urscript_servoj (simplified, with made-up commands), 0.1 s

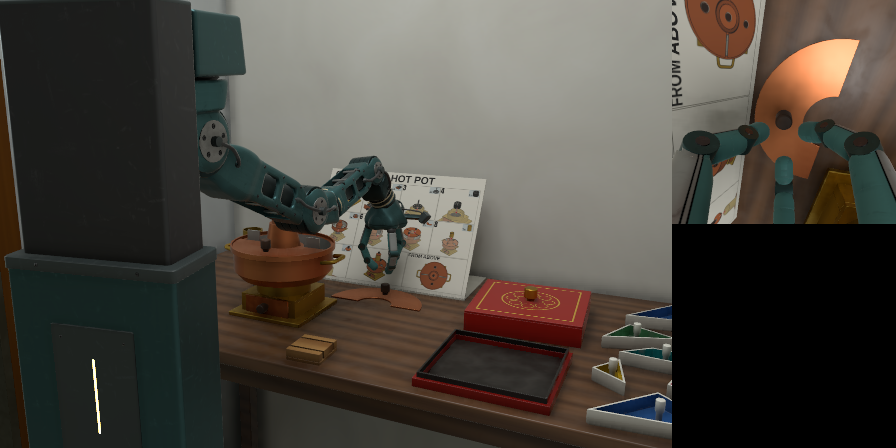R joints 14 56 49 -10 -66 -165, 691 -170 77, 0 0 -100, -88 47 0, 33, tips 0 -25 152, 21 12 152, -22 12 152. Torso joints 538. Base. Camera -832 -505 542, 93 28 -23, 29 -96 0
servoj([0.2447, 0.9808, 0.8594, -0.1717, -1.1599, -2.8797])
rq_move(198)
set_thumb([0.000, -0.025, 0.152])
set_index([0.021, 0.012, 0.152])
set_middle([-0.022, 0.012, 0.152])
set_torso([0.538])
set_base([0.000, 0.000, 0.0000])

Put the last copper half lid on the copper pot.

servoj([0.2462, 0.9730, 0.8498, -0.1720, -1.1429, -2.8779])
set_thumb([0.000, -0.024, 0.152])
set_index([0.021, 0.013, 0.152])
set_middle([-0.022, 0.013, 0.152])
set_base([0.000, 0.000, -0.0003])
